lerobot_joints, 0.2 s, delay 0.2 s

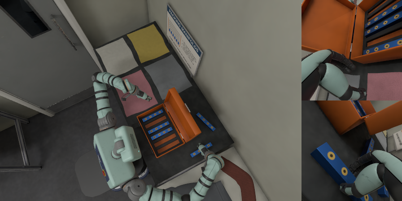R joints 85 62 -35 82 140 -105 -24, 623 -204 20, 12 1 -99, -6 100 0, 20, tips 13 22 104, 18 55 105, 3 55 105. L joints 49 100 17 129 139 -95 37, 437 258 136, 13 12 -98, -69 73 0, 43, tips 12 -11 104, 18 -67 105, 4 -67 105. Torso joints 77. Base. Camera 359 -184 1319, 9 33 -94, 90 -44 -7
{"right_j1.pos": 85.1, "right_j2.pos": 62.2, "right_j3.pos": -34.6, "right_j4.pos": 82.0, "right_j5.pos": 139.6, "right_j6.pos": -105.1, "right_j7.pos": -23.7, "right_grip.pos": 25, "right_thumb_x.pos": 13.2, "right_thumb_y.pos": 22.2, "right_thumb_z.pos": 104.2, "right_index_x.pos": 17.9, "right_index_y.pos": 54.8, "right_index_z.pos": 105.2, "right_middle_x.pos": 3.0, "right_middle_y.pos": 55.2, "right_middle_z.pos": 105.4, "left_j1.pos": 48.6, "left_j2.pos": 100.0, "left_j3.pos": 17.4, "left_j4.pos": 128.9, "left_j5.pos": 138.7, "left_j6.pos": -95.3, "left_j7.pos": 37.0, "left_grip.pos": 54, "left_thumb_x.pos": 12.1, "left_thumb_y.pos": -11.4, "left_thumb_z.pos": 104.3, "left_index_x.pos": 17.9, "left_index_y.pos": -67.3, "left_index_z.pos": 105.1, "left_middle_x.pos": 3.7, "left_middle_y.pos": -67.3, "left_middle_z.pos": 105.0, "t1.pos": 76.6, "forward.pos": 0.0, "left.pos": 0.0, "turn_left.pos": 0.0}

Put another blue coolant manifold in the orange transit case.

{"right_j1.pos": 85.3, "right_j2.pos": 62.3, "right_j3.pos": -34.7, "right_j4.pos": 82.0, "right_j5.pos": 139.9, "right_j6.pos": -105.2, "right_j7.pos": -23.5, "right_grip.pos": 5, "right_thumb_x.pos": 16.2, "right_thumb_y.pos": 50.0, "right_thumb_z.pos": 92.4, "right_index_x.pos": 16.7, "right_index_y.pos": 35.5, "right_index_z.pos": 98.1, "right_middle_x.pos": 4.1, "right_middle_y.pos": 44.7, "right_middle_z.pos": 100.7, "left_j1.pos": 48.6, "left_j2.pos": 100.0, "left_j3.pos": 17.5, "left_j4.pos": 129.0, "left_j5.pos": 138.7, "left_j6.pos": -95.4, "left_j7.pos": 37.1, "left_grip.pos": 54, "left_thumb_x.pos": 12.2, "left_thumb_y.pos": -11.2, "left_thumb_z.pos": 104.3, "left_index_x.pos": 17.8, "left_index_y.pos": -67.5, "left_index_z.pos": 105.1, "left_middle_x.pos": 3.7, "left_middle_y.pos": -67.1, "left_middle_z.pos": 105.0, "t1.pos": 76.7, "forward.pos": 0.0, "left.pos": 0.0, "turn_left.pos": 0.0}
